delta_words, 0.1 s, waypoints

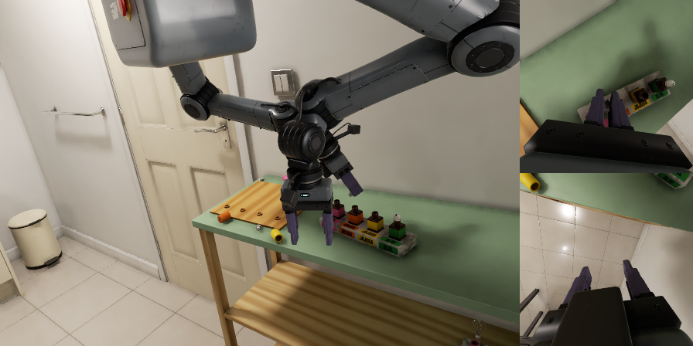R 48 415 678, 0 100 0, 97 0 -26, 60. L 191 429 915, 48 88 5, 9 0 -100, 14. Base. Camera 538, -5 36 93, 99 14 0

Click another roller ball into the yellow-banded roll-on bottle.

R right 0 tipaway 0 L right 3 up 2 near 11 tipaway 1 cw 2 tipright 10 close 14 B500500500
